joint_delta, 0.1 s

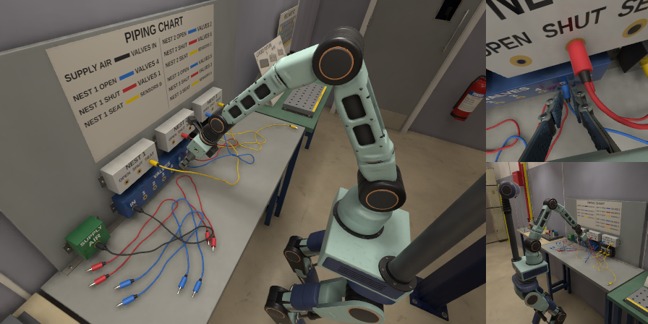R joints -8 30 -6 109 8 9 -4, 643 27 61, 54 1 -84, 1 -100 0, 19. Torso joints 328. Base. Camera 204 568 696, 27 -69 -67, -90 -43 8

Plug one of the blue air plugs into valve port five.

R499499499501500500500505 B500500500
